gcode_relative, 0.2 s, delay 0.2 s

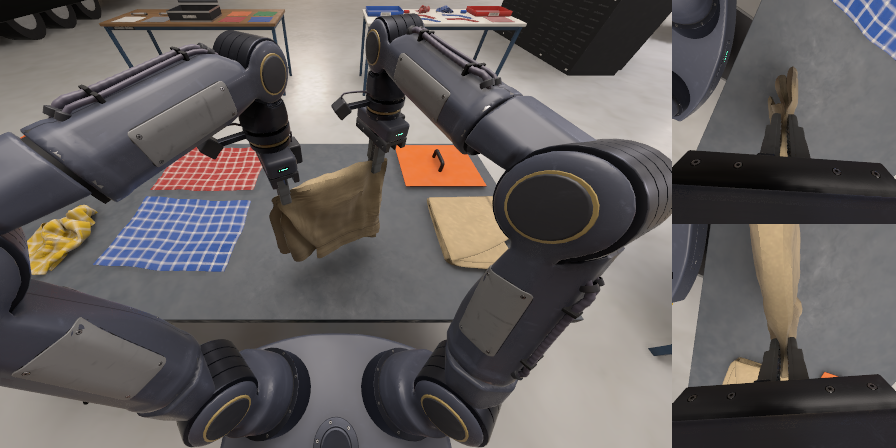R 472 -87 1134, 0 0 -100, 89 45 0, 8. L 372 106 1134, 0 0 -100, 89 45 0, 7. Base. Head 0 52. Camera 47 0 1459, 61 0 -79, 0 -100 0

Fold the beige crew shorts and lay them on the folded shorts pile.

T1 G91 G1 X-14.4 Y-4.8 Z4.5 A-0.5 B0.0 C-5.4 S4.3
T2 G91 G1 X6.2 Y0.1 Z5.4 A0.0 B0.1 C-5.9 S4.4
